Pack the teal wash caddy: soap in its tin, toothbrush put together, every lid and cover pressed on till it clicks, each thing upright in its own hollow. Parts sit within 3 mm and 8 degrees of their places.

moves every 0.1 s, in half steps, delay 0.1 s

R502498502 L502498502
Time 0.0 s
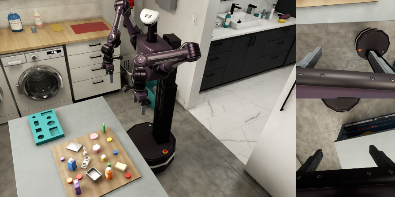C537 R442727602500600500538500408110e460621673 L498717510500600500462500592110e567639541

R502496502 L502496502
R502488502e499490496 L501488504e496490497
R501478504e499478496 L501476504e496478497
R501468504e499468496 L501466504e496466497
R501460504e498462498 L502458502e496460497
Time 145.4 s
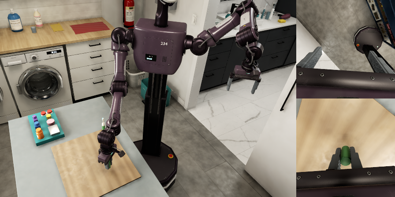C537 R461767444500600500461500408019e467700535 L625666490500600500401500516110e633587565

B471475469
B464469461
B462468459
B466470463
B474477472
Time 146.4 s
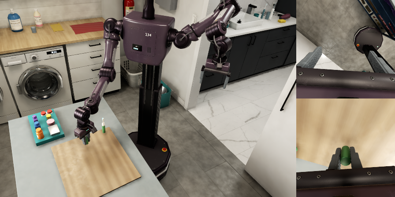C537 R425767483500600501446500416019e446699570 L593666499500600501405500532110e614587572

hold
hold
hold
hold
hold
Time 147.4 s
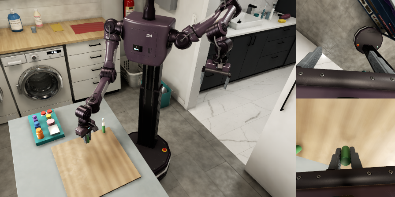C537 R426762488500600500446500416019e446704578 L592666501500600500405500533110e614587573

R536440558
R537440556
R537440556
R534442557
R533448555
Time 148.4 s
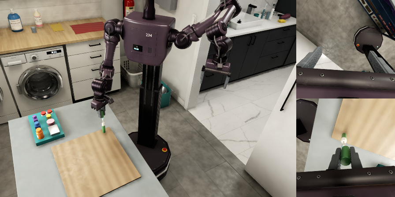C537 R444738514500600500446500416019e440710599 L592666501500600500405500533110e614587572

hold
hold
R500506502
R502512500
R502518502
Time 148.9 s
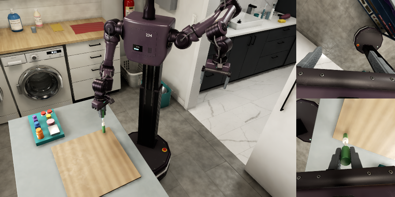C537 R444740514500600500446500416019e440710599 L592666501500600500405500533110e614587572

R500524502
R498540502
R498550502
R499540504
R500522502
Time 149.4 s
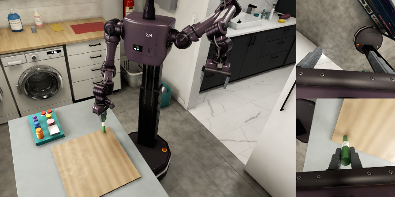C537 R444750514500600501446500416019e444711601 L592666501500600500405500533110e614587572

R498516502
R497520504
R497518504
R499518504
R497506504
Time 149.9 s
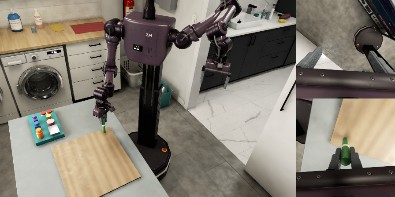C537 R444753514500600499446500416019e445711601 L593666501500600500405500533110e614587572

R497492504
R498482502
R500474502
R499482506
hold
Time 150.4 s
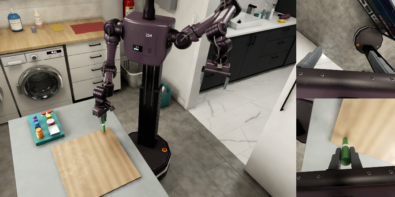C537 R444749513500600500446500416019e443711601 L592666500500600500405500533110e614587572

R499498504
hold
hold
hold
hold
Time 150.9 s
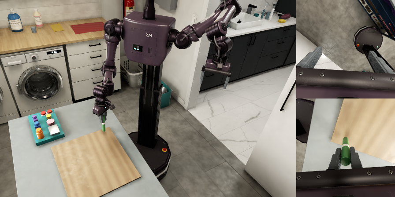C537 R444749514500600500446500416019e443711601 L592666500500600500405500533110e614587572

hold
R479496507
R452494511
R425492516 L497498504
R406488521
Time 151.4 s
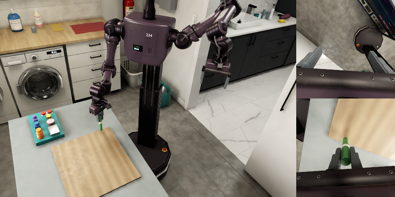C537 R435748515500600500446500416019e442711602 L593666501500600500405500533110e614587572

R398488524
R398488524
R400488522
R400486522
R398488522
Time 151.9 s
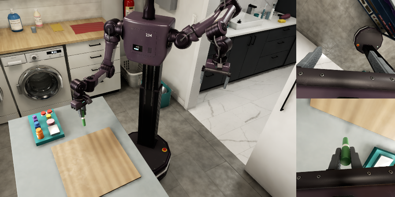C537 R407745521500600500446500416019e438711602 L592666501500600500405500533110e614587572

R398488522
R398488522
R398486522
R398486522
R398488522
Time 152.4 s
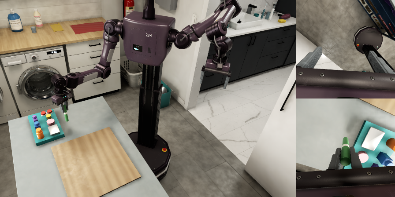C537 R378742527501600500446500416019e431708596 L592666501500600500405500533110e614587573

R398490522
R400494522
R400496522
R398498522
R398500522
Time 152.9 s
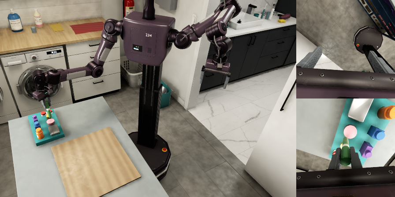C537 R350740532501600500446501416019e418700588 L592666501500600500405500533110e615587573

R402504523
R410506520
R423506518
R442510514500502502500
R462516511
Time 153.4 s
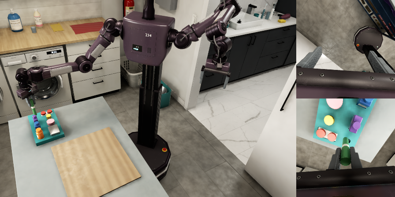C537 R327743537501600500446501416019e404687582 L592666501500600500405500533110e615587573

R483510506
hold
R502498502
hold
hold
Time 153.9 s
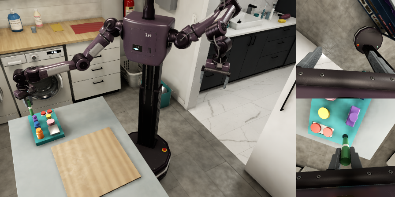C537 R324745537500600500445500416019e403685582 L592666501500600500405500533110e615587573

R506506499
R510516497
R508518497
R504516501500500502500
R502518502
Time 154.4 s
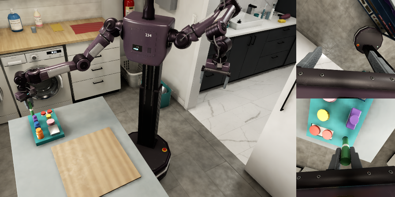C537 R325748536500600500445500416019e404686581 L592666501500600500405500533110e614587573

R502520502
R502516502
R502508502
R502502502
hold
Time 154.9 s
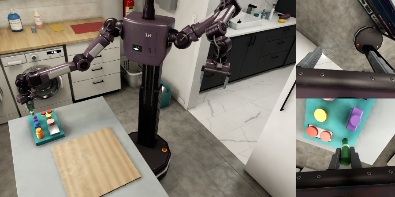C537 R325753536499600500445500416019e403686581 L592666501500600500405500533110e614587573

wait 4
R504496501
hold
R504498503
hold
hold
hold
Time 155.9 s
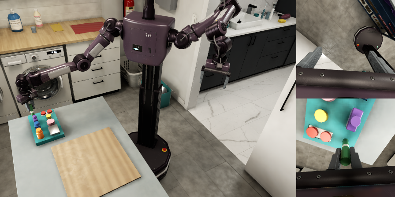C537 R326752536499600500445500416019e404686581 L592666501500600500405500533110e614587573

R502498502500500500510
hold
hold
hold
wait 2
R502486502
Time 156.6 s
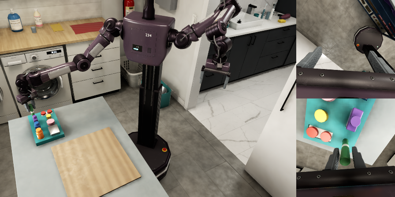C537 R326752536499600500445500416029e404686581 L592666501500600500405500533110e614587573

R499466504
R497440508
R492416513498500498500
R480416528
R465440550
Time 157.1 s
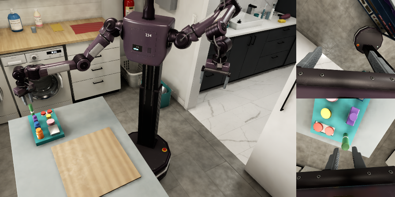C537 R323736539500600499445499416029e402686583 L592666501500600500405500533110e614587573

R469466575500500500531
R489486591
R515496595
R542498593
R553498584
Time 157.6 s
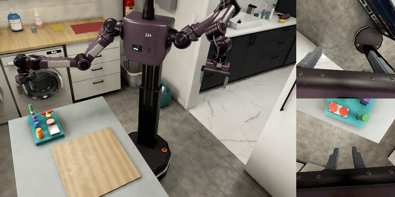C537 R322731563500600499445499416043e405694595 L592665501500600500405500533110e614587573

R550498576e545542539
R538500562e537530527
R525502550502500498500
R512500532
R504500515
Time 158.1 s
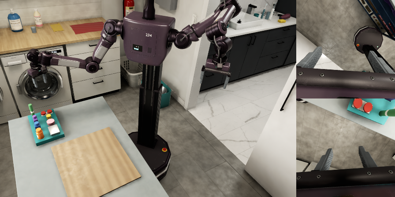C537 R331731578500600500445500416060e414702603 L592666501500600500405500533110e614587572

hold
hold
hold
hold
hold
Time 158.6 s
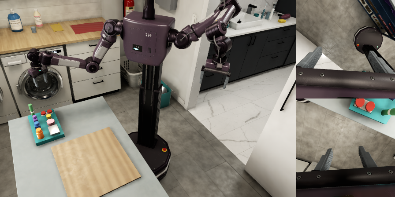C537 R331731579500600500445500416060e414702603 L592666501500600500405500533110e614587572

hold
hold
hold
hold
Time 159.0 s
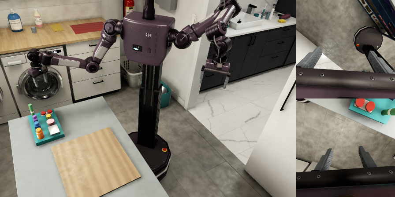C537 R331731579500600500445500416060e414702603 L592666501500600500405500533110e614587572

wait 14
R502498502
done
